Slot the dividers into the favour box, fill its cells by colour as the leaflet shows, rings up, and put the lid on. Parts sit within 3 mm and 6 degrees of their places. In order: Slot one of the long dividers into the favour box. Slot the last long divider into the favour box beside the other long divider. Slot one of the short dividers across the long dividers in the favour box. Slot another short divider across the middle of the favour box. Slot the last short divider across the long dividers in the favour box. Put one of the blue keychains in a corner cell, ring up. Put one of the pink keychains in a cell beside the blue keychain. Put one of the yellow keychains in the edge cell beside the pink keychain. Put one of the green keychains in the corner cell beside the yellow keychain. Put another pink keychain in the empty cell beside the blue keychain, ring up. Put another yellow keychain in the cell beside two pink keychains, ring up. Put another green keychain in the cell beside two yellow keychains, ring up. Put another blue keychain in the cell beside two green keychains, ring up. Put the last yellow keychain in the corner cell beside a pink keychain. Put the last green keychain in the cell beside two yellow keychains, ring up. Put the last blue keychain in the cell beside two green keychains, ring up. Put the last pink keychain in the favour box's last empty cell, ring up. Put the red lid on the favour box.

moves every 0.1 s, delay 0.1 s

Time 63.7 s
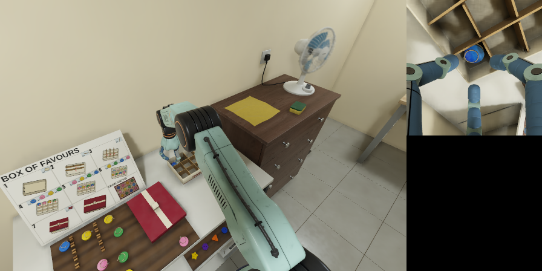C541 R460677414500600500461500408045t500470647i526515646m474515646e496576345

R483498463500518500500
R479499452500525500500
R475499443500529500500
R473500437500531500500
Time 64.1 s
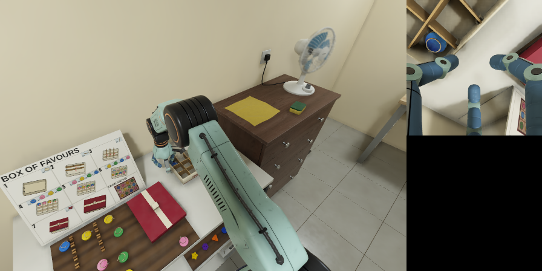C541 R453677396500600501435500424045t500470647i526515646m474515646e492565338

R472500435499533500500
R472500435499534500500
R472499435499533500500
R472499436499533500500
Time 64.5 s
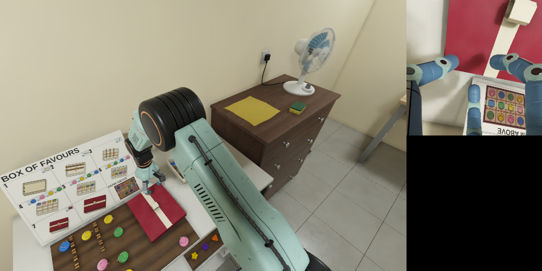C541 R441677368500600501407500463045t500470647i526515646m474515646e485554325

R472500436499533500500
R472500435499533500500
R472500436500533500500
R472500436500533500500
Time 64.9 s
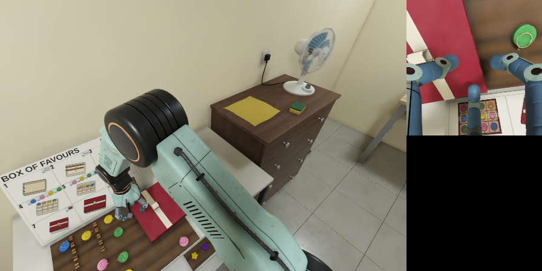C541 R429676340500600501401500512045t500470647i526515646m474515646e477549311

R472501436499533500500
R473503438499532501500
R476511447499528501500
R481518458499522500500
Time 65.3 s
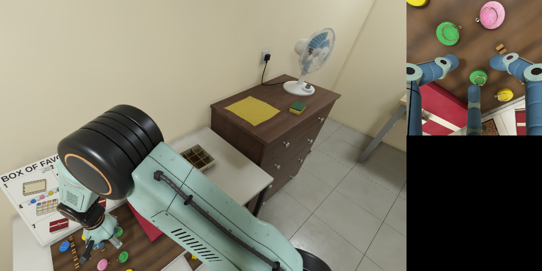C541 R417678313500600501417500556045t500470647i526515646m474515646e469547297

R487519471499515500500
R492515482500510501500
R496508492
R499503498
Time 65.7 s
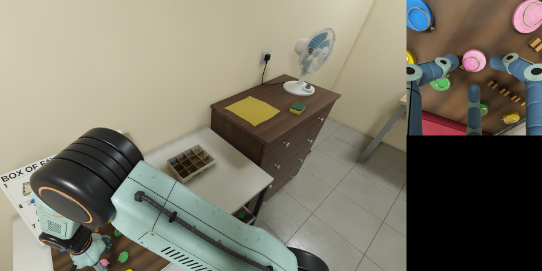C541 R412685301500600501431500572045t500470647i526515646m474515646e463553290

R500501501499500500500
R500500501
hold
R500501500t500505500i496497500m504498500
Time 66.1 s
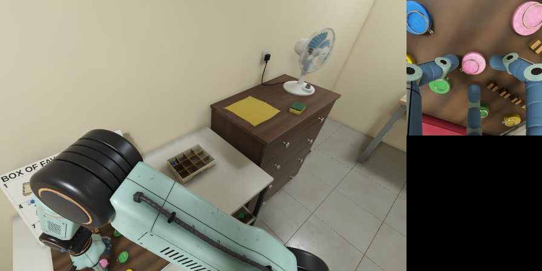C541 R412685301500600500431500572045t500470647i526515646m474515646e462553290

R501509499500501500500
R501515499t500505500m504498500
R500511499t500505500i496498500m504498500
R500504500t500505500i496498500m504498500
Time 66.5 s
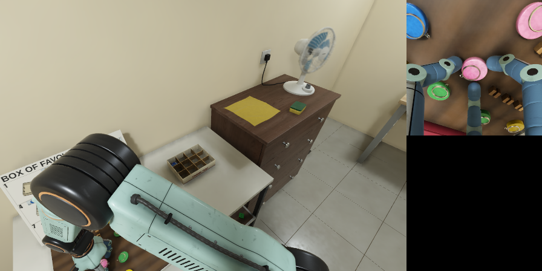C541 R412689301500600500432500573035t500475647i522513646m477513646e461555290

Rt500505500i496498500m504498500
Rt500503500i496498500m504498500
Rt500503499i497498499m502498499
R500502500t500505497i494496497m505497497
R501495501
R502486503500499500500t500505498m505497498
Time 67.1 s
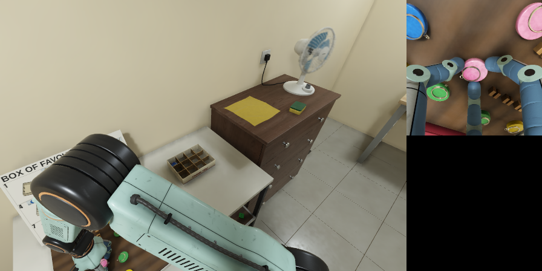C541 R412689301500600500432500573030t500478647i520512647m480512646e461556290

R505474511500495500500t500504499i495497498
R510469522500490500500
R518478536500483500500
R523490548500477499500
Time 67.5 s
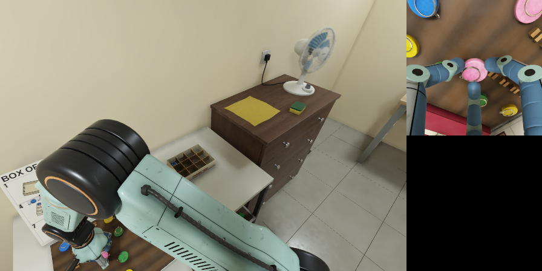C541 R414679306500600500426500567030t500478647i520512646m480511646e466549292

R527497558500472499500
R530499562500470500500
R532500564500469500500
R531500565501469500500
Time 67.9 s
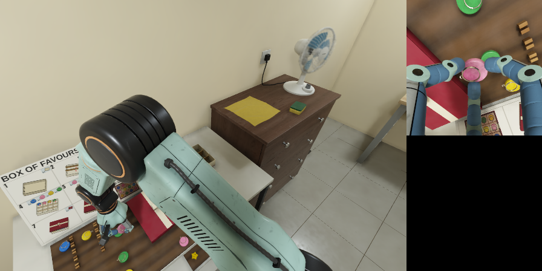C541 R427677333500600499404500528030t500478647i520512646m480511646e476547308

R531501566501469500500
R531501565501469499500
R532500566501468499500
R532500565500468500500
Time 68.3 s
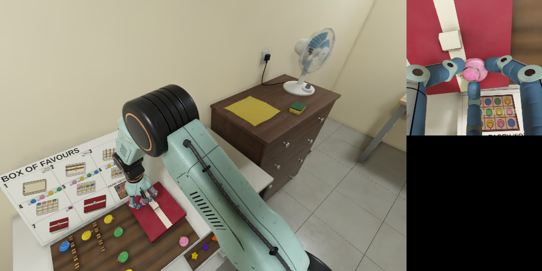C541 R439677358500600500401500488030t500478647i520512646m480511646e482550319

R531501565500468500500
R531501565501469500500
R531500565501469500500
R531500565501468500500
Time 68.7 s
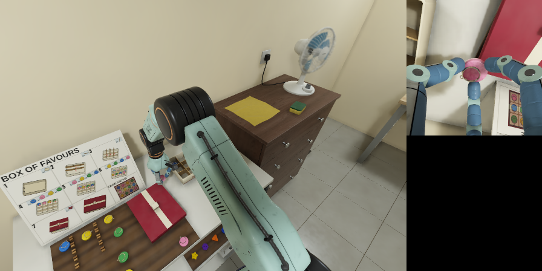C541 R453677386500600499417499444030t500478647i520512646m480511646e491558333

R530500562501470500500
R528501557501473500500
R521504545501478500500
R515507532501484500500
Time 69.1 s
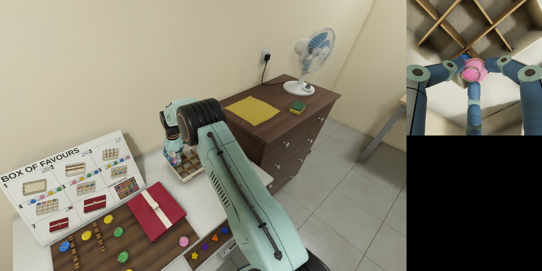C541 R466677413500600499449499414030t500478647i520512646m480511646e499572345

R508511518501491500500
R503513508501496500500
R501509503
hold
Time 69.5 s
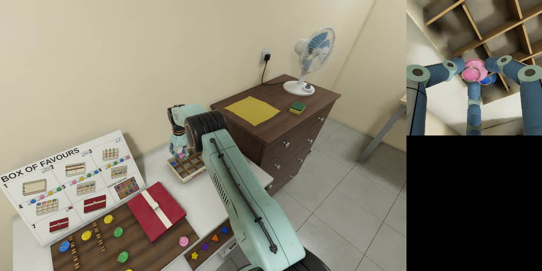C541 R470681422500600499464500407030t500478647i520512646m480511646e501583350

hold
hold
R499500499500498500500
R499499498500497500500
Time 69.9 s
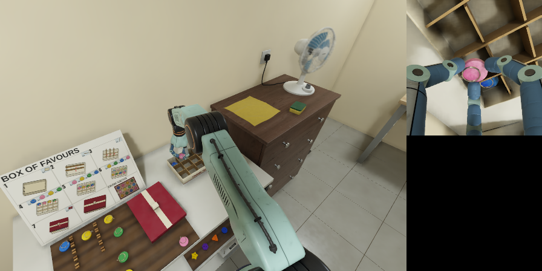C541 R471682423500600500464500407030t500478647i520512646m480511646e501583350

hold
R500500499
Rm506498498
hold
Rt500503499i497497499m504499499
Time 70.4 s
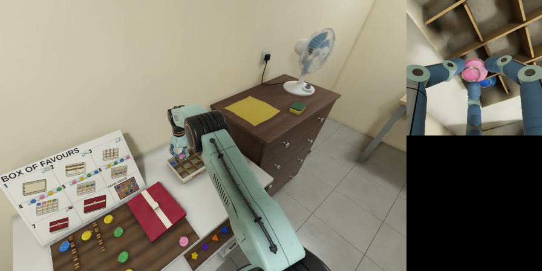C541 R470682422500600500466500406030t500478647i520512646m480511646e501582350

Rt500501500i499499500m501499500
Rt500499500i501501500m499500500
Rt500497500i502502500m497501500
Rt500495500i504503500m495502500
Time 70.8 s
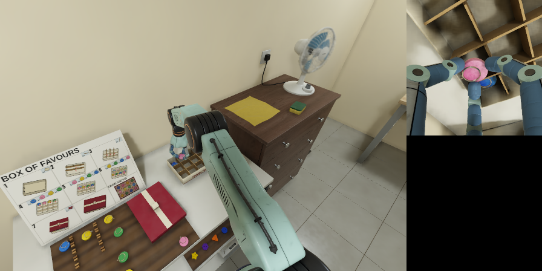C541 R470682422500600500466500406031t500477647i521512647m480512647e501582350

Rt500492500i506503500m494503500
Rt500494500i504502500m496502500
hold
hold
